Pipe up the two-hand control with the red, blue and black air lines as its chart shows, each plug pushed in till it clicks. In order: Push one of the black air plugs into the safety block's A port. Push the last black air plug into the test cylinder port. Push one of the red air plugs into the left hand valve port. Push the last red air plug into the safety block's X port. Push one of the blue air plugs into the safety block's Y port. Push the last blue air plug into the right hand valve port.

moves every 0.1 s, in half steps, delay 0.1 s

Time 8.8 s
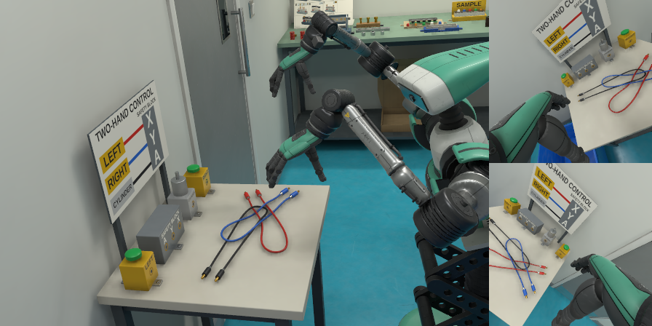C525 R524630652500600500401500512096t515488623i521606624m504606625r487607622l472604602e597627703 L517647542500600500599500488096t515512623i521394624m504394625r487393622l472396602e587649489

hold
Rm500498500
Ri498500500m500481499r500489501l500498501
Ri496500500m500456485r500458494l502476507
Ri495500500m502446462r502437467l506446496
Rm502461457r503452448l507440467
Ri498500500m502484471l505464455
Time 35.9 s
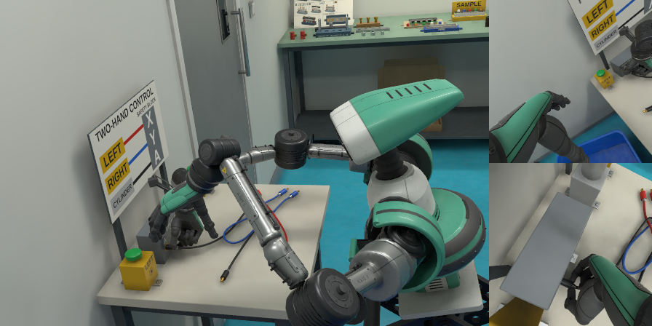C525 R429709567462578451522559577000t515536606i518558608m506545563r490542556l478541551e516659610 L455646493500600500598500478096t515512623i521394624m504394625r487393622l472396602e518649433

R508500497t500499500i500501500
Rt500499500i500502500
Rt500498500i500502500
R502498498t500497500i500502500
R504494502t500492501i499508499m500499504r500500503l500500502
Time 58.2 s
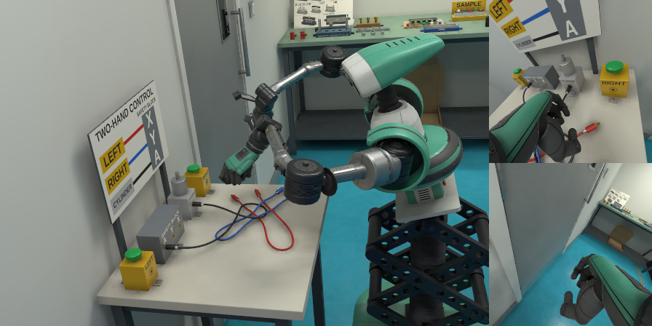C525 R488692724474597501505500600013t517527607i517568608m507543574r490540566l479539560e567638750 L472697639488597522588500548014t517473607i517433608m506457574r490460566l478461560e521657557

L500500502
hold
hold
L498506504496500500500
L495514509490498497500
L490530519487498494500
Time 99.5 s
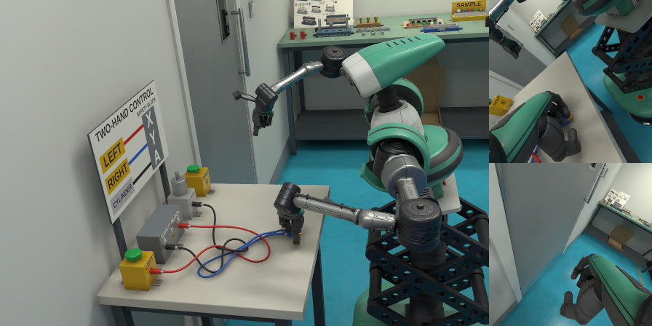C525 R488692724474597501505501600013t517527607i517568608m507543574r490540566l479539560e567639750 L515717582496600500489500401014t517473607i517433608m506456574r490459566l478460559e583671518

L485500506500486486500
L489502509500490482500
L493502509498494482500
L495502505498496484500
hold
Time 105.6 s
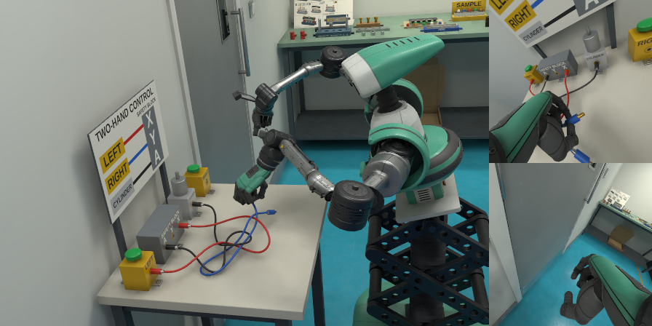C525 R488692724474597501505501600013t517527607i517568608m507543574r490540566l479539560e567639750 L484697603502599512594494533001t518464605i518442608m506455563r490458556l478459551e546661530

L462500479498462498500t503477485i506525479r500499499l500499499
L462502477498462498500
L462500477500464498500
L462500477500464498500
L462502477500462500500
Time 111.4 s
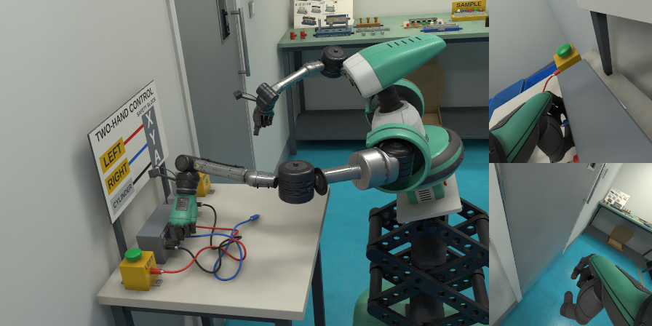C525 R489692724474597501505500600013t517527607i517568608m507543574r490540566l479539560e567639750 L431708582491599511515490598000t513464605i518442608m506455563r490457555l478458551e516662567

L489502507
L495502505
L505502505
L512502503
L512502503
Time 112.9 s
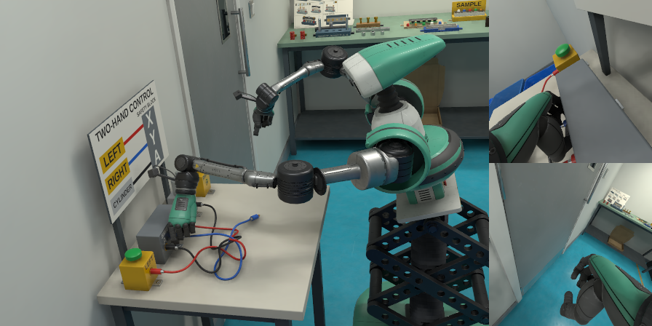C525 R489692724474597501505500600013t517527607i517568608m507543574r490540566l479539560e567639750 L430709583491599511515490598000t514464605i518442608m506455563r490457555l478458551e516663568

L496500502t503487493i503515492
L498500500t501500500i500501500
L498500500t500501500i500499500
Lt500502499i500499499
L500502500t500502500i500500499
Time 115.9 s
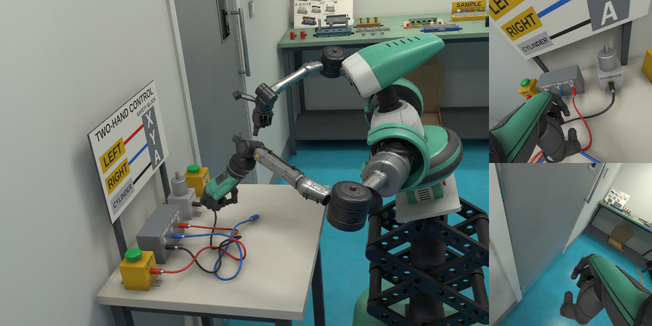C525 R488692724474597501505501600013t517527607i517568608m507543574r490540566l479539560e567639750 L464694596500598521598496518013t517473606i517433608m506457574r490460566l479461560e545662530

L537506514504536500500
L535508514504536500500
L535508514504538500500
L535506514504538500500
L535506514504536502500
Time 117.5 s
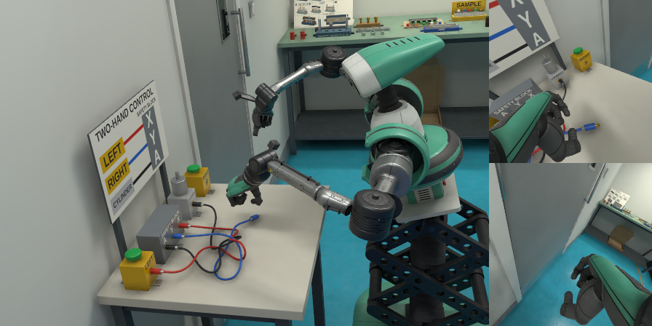C525 R488692724474597501505501600013t517527607i517568608m507543574r490540566l479539560e567639750 L482697604512597522589500454013t517473606i517433608m506457574r490460566l479461560e557665524

L507506513483508510500
L508510517476510515500
L510518521472512517500
L510526519474510517500
L506542515480508512500
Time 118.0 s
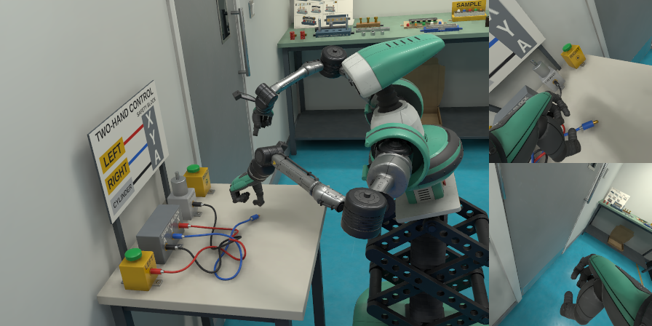C525 R488692724474597501505501600013t517527607i517568608m507543574r490540566l479539560e567639750 L483701608502600502585499447013t517473606i517433608m506457574r490460566l479461560e553665526

L505556511489506507500
L503558506496502504500e498504500
L502550500498500502500t500497500i500503500e500498500
L502530500t501495500i501505500e502502498
L502516500i501505500
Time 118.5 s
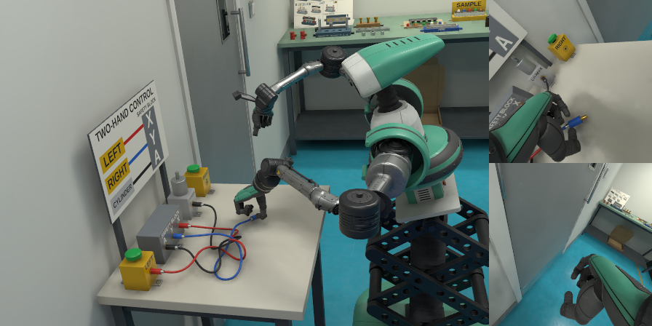C525 R488692724474597501505500600013t517527607i517568608m507543574r490540566l479539560e567639750 L484714609497600494583499445011t517472606i517434608m506457574r490460566l479461560e551665527

Li500505500
L500502500i500505500
Lt500499500i501505500
Lt500498500i501505500
Lt500496498i501504498l500500499
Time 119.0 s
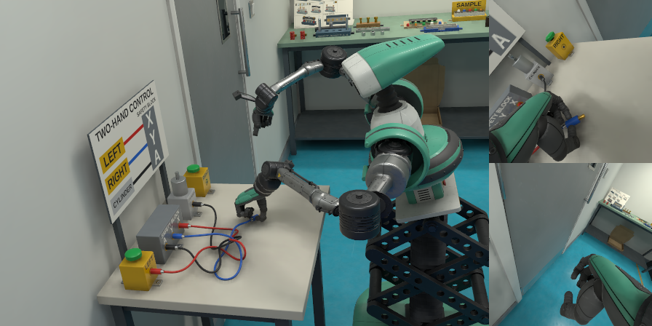C525 R488692724474597501505501600013t517527607i517568608m507543574r490540566l479539560e567639750 L484716609497600494583499445004t518468607i519442608m506457574r490460566l479461560e551666527

Lt501485492i502513491m500500497r500500498l500500498
Lt503477485i505521483r500500497l500500497
L500498500t503475483i503523481m500500497r500500497l501500497
Lt504473481i502525480m500500497r500500497
Lt504474483m500500497r500500497l501499497
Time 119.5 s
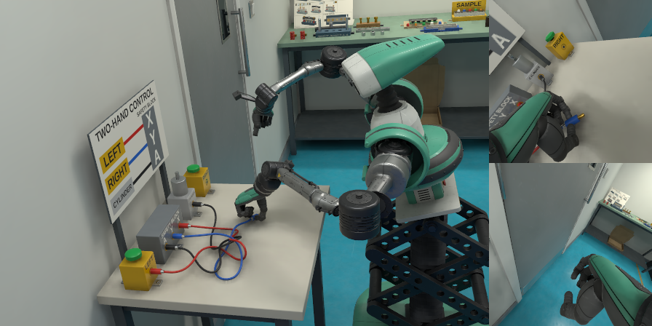C525 R488692724474597501505501600013t517527607i517568608m507543574r490540566l479539560e567639750 L484716609497600494583499445001t518465605i519442608m506457571r490460563l479461557e551666527

Lm500500497r500500497
Lt504475482m500500497r500500497l500500498
Lm500500497r500500497l500500498
hold
Lm500499497r499499498l500499498
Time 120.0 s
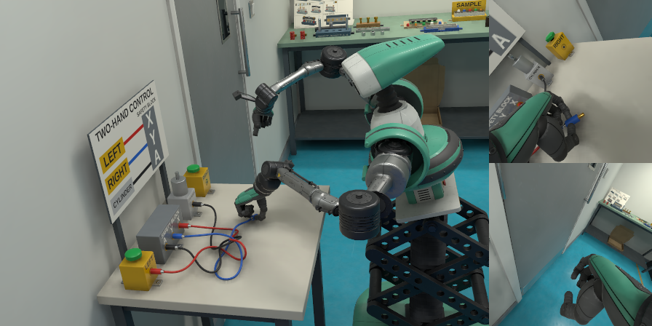C525 R488692724474597501505501600013t517527607i517568608m507543574r490540566l479539560e567639750 L484716609497600494583499445000t518465606i519442608m506457566r491460558l479460553e551666527

L500494500
L502484500500498500500
L503474508502492500500i506526479m500499499r500498499l500499499
L504464521504486498500
L506462537502480496500
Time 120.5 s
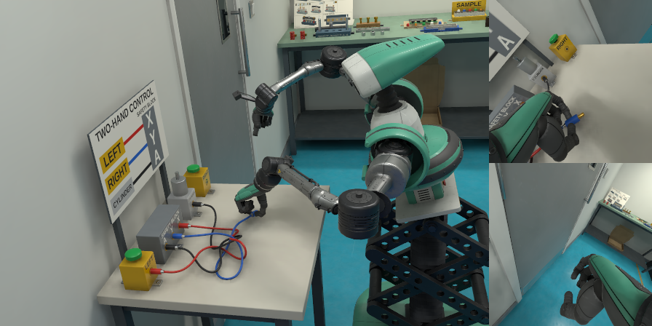C525 R488692724474597501505500600013t517527607i517568608m507543574r490540566l479539560e567639750 L484712610498600495585499448001t519465606i519442608m506455563r490458556l478459551e550666527

L508470553502472496500
L510480566503466494500
L512482570505462495500
L512484568505462495500e436478565
L511488564503462494500e442474566
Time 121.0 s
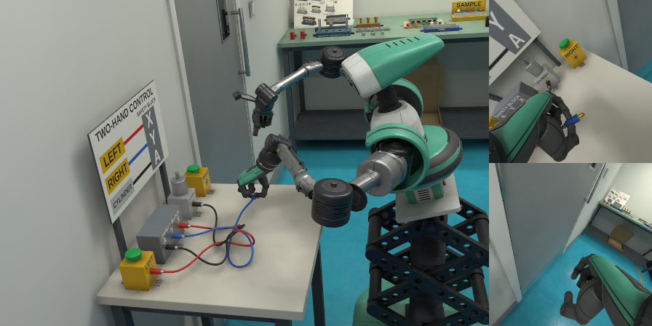C525 R488692724474597501505500600013t517527607i517568608m507543574r490540566l479539560e567639750 L486705626503600498597497475001t519465606i518442608m506455563r490458556l478459551e536662537

L506492555503462494500
L502494549503462494500
L501496544505462495500
L501494542504462496500
L501496542504462496500
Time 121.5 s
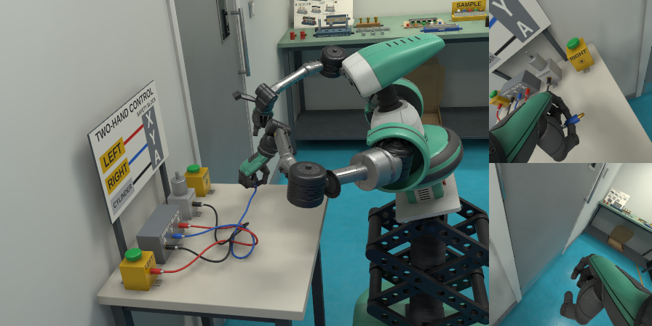C525 R488692724474597501505500600013t517527607i517568608m507543574r490540566l479539560e567639750 L487703640507600504599492509001t519465606i518442608m506455563r490458556l478459551e523658554

L501496544505462495500
L499496542505462495500
L498496538504462496500e483488556
L496496532504462496500e486494551
L491496523506462497500e489500543
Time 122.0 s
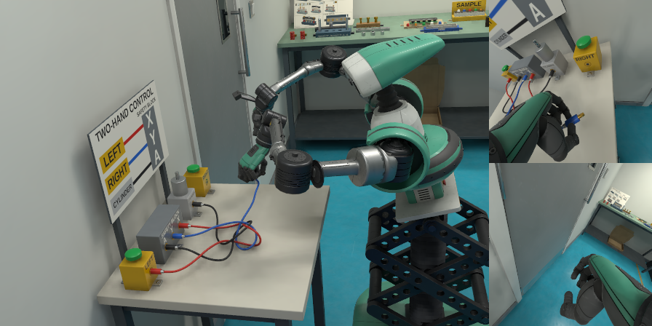C525 R488692724474597501505500600013t517527607i517568608m507543574r490540566l479539560e567639750 L486702651508599511589488543001t519465606i518442608m506455563r490458556l478459551e516656570

L488498517506462497500e494492536
L486496514506462499500e498476532
L486496512506462501500e500472530
L486498512506462499500e500476532
L486498512506462499500e500482530
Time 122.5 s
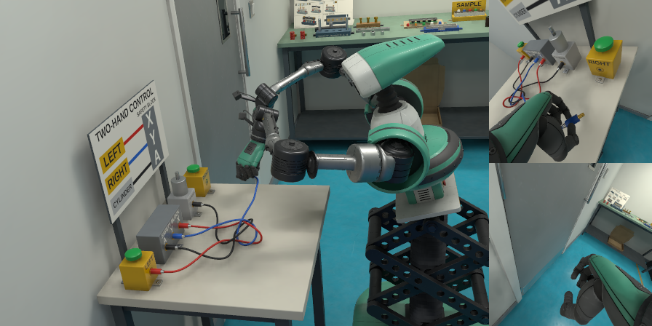C525 R488692724474597501505500600013t517527607i517568608m507543574r490540566l479539560e567639750 L482702655504598519569483570001t518465606i518442608m506455563r490458556l478459551e514653580

L486500512506462499500e503480529
L485498508504462500500e502482530
L483496504504462500500e501490528
L482500500504462500500e499498522
L480500498504464500500e504486519
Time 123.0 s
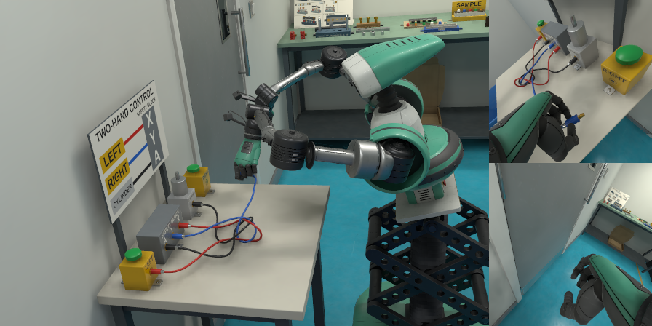C525 R488692724474597501505500600013t517527607i517568608m507543574r490540566l479539560e567639750 L477701657497597525540479589001t518464606i518442608m506455563r490458556l478459551e515648588

L484500496504470500500e504484517
L490498497504480500500
L494498497502488500500
hold
hold
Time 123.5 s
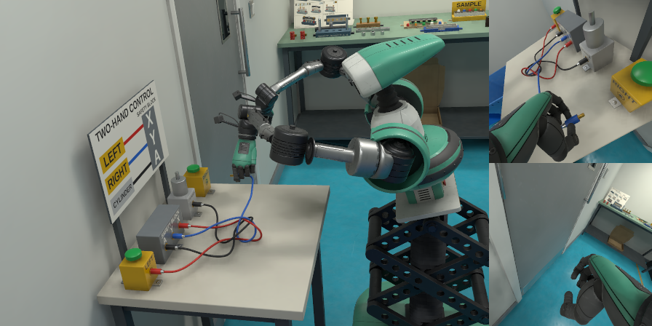C525 R488692724474597501505500600013t517527607i517568608m507543574r490540566l479539560e567639750 L474701656491596526521476595001t518464606i518442608m506455563r490458556l478459551e515646591

hold
hold
hold
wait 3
L489500505500498500500
L473504509500496500500
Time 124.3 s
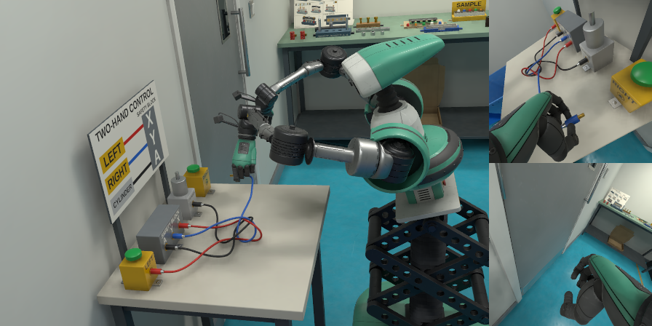C525 R488692724474597501505500600013t517527607i517568608m507543574r490540566l479539560e567639750 L473701656491596526522476595001t518464606i518442608m506455563r490458556l478459551e515646591

L450510514500492502500
L435516519500492504500t503476483i506526478r500499500
L435522519500494504500
L448526516502496502500
L467522510502496502500
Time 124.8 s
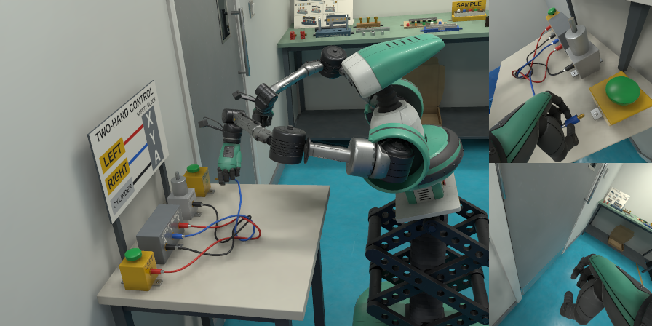C525 R488692724474597501505500600013t517527607i517568608m507543574r490540566l479539560e567639750 L459705660488596525517477596001t517464606i519442608m506455563r490457556l478459551e515650601

L481516504
hold
L498502502
hold
hold
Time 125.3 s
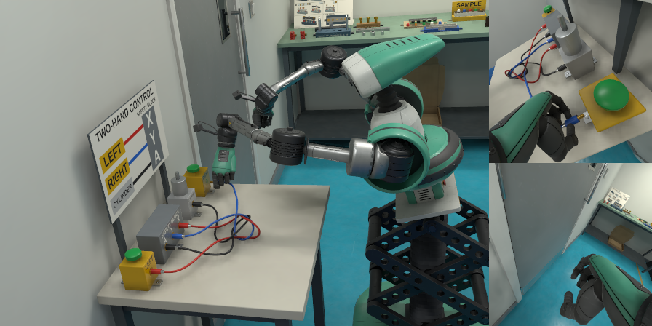C525 R488692724474597501505500600013t517527607i517568608m507543574r490540566l479539560e567639750 L455708661487596526516476596001t517464606i519442608m506455563r490457556l478459551e515653605

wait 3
L498498502498500500500
L494498501498500498500
L494498501498500496500
L492498503
L491498505t505476484i506526478
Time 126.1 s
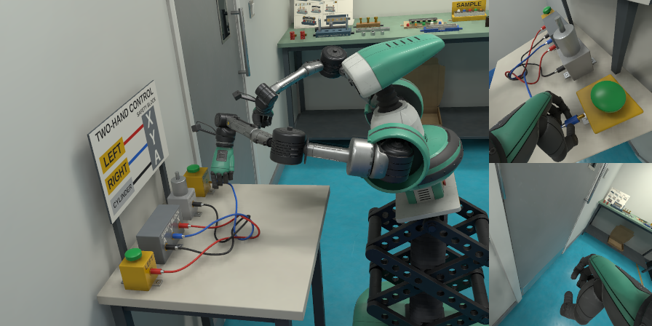C525 R488692724474597501505501600013t517527607i517568608m507543574r490540566l479539560e567639750 L454708661489596525516477596001t517464606i519442608m506455563r490457556l478459551e515654607

L490498503500498500500
L492498503
L494500503
L496500502
hold
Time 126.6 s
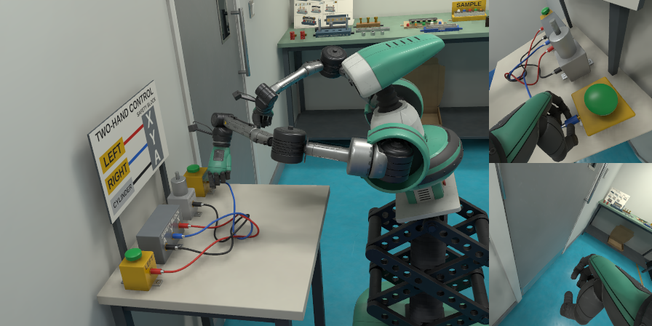C525 R488692724474597501505500600013t517527607i517568608m507543574r490540566l479539560e567639750 L452708662489596525515477596001t517464606i519442608m506455563r490457556l478459551e516655610

L498498502
hold
hold
hold
L498500502
L494500501
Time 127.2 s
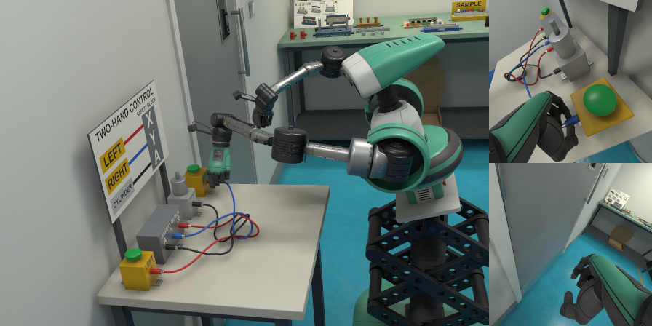C525 R488692724474597501505500600013t517527607i517568608m507543574r490540566l479539560e567639750 L451708662489596525515477596001t517464606i518442608m506455563r490457556l478459551e516655610

L490498503
L485498504
L485500504
L483500504
L481500504
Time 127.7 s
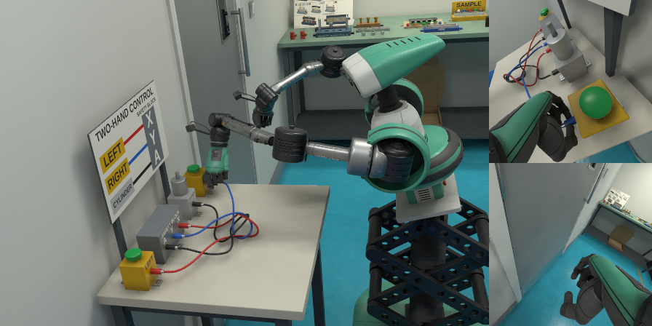C525 R489692724474597501505500600013t517527607i517568608m507543574r490540566l479539560e567639750 L450708662489596525515477596001t516464606i518442608m506455563r490457556l478459551e516656613

L483500504
Lt506475482i506526479
hold
hold
L494498501t505481488i505522486
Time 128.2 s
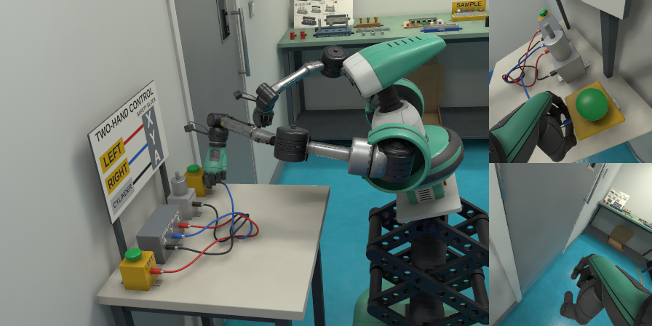C525 R489692724474597501505500600013t517527607i517568608m507543574r490540566l479539560e567639750 L448708662489596525515477596001t515464605i518441608m506455563r490457556l478459551e517657616

L498498500t502493496i502509496
L500498500t500501500i500499500
Lt500501500
Lt500502500i500498500
Lt500503500
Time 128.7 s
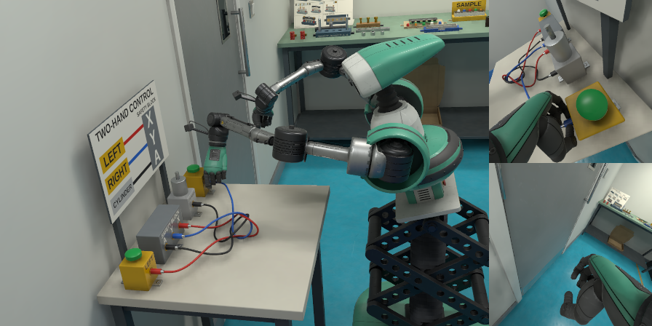C525 R488692724474597501505501600013t517527607i517568608m507543574r490540566l479539560e567639750 L448707662488596525515477596003t515465606i518439609m506455563r490457556l478459551e516656614

L502496498t500506500i499495499m500501502r500501501l500501501
L504490496t502507502i499493499m500501505r500500503l501502503
L509480493t502505501m500500506r500501504l500501505e500478486
L516472488498504502500t502502500i500498499m500500506r500503505l500501503e497470471
L528462481496510504500i500501500m500500506r500503504l500500502
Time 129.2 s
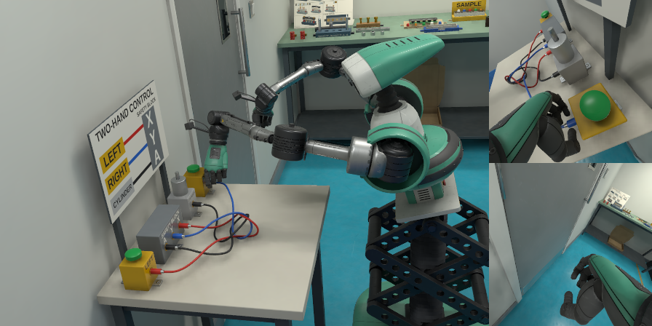C525 R488692724474597501505501600013t517527607i517568608m507543574r490540566l479539560e567639750 L449705661488596525515477596015t516473607i517432608m506456568r490458560l478460555e516654613

L543456477493516505500m500501505r500502503l500500503
L558454473491520507500r500500502
L570454468491524509500r500500502
L581454465489530509500l501500502
L585454464489532511500r500499502e521444428
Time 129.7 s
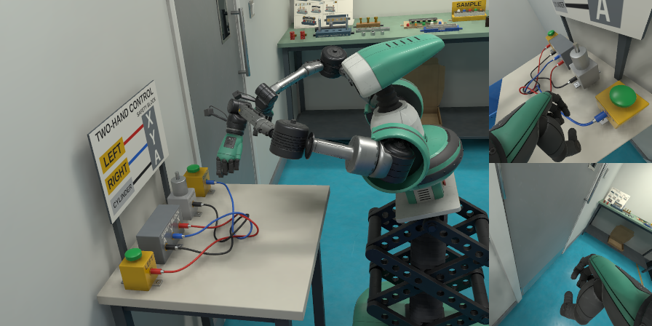C525 R488692724474597501505501600013t517527607i517568608m507543574r490540566l479539560e567639750 L464694654486597520533486593013t517473606i517433608m506457574r490461564l478461558e516644595

L583456465488532513500e530438435
L578460467491530511500e529452441
L566468472493524509500e526466451
L549474478495520507500e525470463
L534482486496514504500e521474476
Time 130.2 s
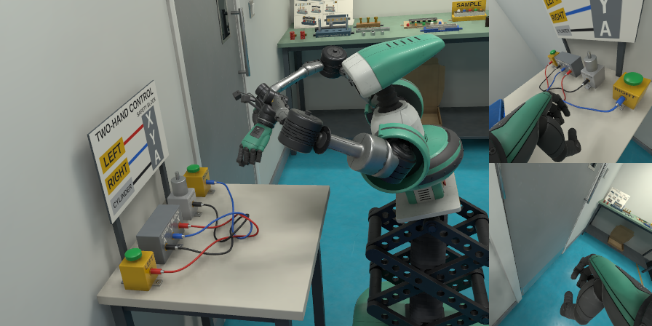C525 R488692724474597501505501600013t517527607i517568608m507543574r490540566l479539560e567639750 L484684646480597516557498582013t517473606i517433608m506457574r490460566l479461559e523631578

L523488491496508502500e516480488
L513494495498504502500e511486495
hold
hold
hold
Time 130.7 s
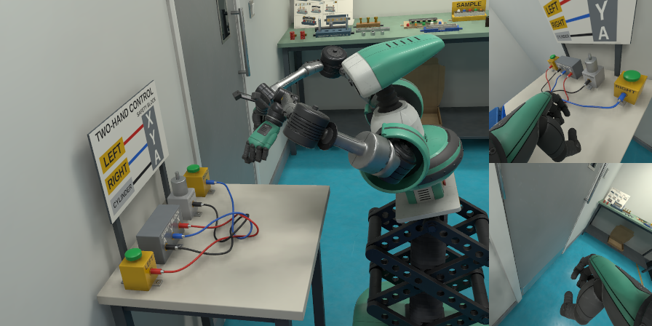C525 R488692724474597501505501600013t517527607i517568608m507543574r490540566l479539560e567639750 L488682645479597516562501578013t517473606i517433608m506457574r490460566l479461559e527627575

hold
hold
hold
hold
hold
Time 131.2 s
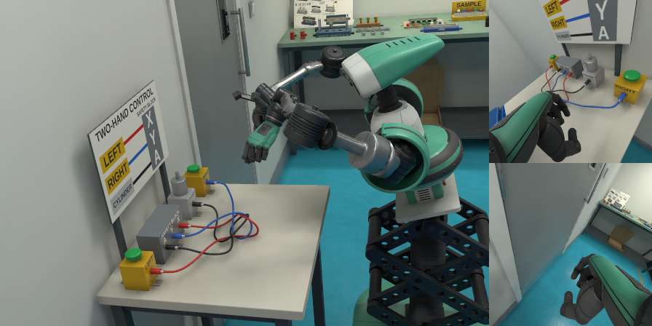C525 R488692724474597501505501600013t517527607i517568608m507543574r490540566l479539560e567639750 L488682645479597516562501578013t517473606i517433608m506457574r490460566l479461559e527627575

hold
hold
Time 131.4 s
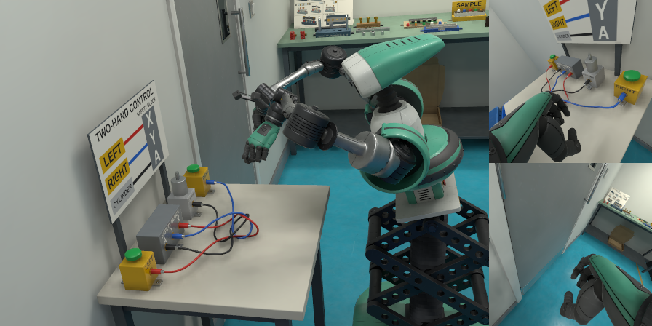C525 R488692724474597501505501600013t517527607i517568608m507543574r490540566l479539560e567639750 L488682645479597516562501579013t517473606i517433608m506457574r490460566l479461559e527627575

L500498500
done
